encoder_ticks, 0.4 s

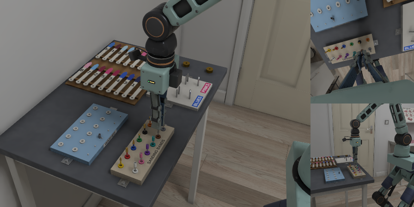R joints 8 17 -5 116 2 47 -5, 439 -90 76, 1 0 -100, -16 -99 0, 6. Torso joints 236. Base. Camera 272 603 686, 19 -77 -61, -96 -26 2
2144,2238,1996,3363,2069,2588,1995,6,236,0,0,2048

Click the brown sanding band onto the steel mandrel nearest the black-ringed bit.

2141,2242,1997,3364,2069,2584,1999,0,236,0,0,2048
